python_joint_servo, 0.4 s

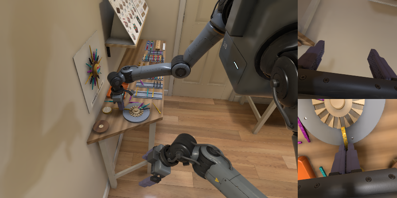R joints 24 2 0 57 -33 -86 32, 523 -226 39, -10 0 -99, 0 100 0, 6. L joints -18 46 -44 130 31 -63 31, 330 210 156, 56 0 -83, 0 100 0, 94. Torso joints 669. Base. Camera 305 520 794, 5 -74 -67, -100 -9 3
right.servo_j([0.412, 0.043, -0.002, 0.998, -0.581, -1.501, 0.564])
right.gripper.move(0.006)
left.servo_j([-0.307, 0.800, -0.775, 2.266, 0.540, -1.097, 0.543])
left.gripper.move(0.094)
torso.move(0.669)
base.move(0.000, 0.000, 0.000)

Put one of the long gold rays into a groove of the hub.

right.servo_j([0.378, 0.043, -0.002, 1.033, -0.587, -1.501, 0.571])
right.gripper.move(0.000)
left.servo_j([-0.307, 0.800, -0.775, 2.266, 0.539, -1.097, 0.543])
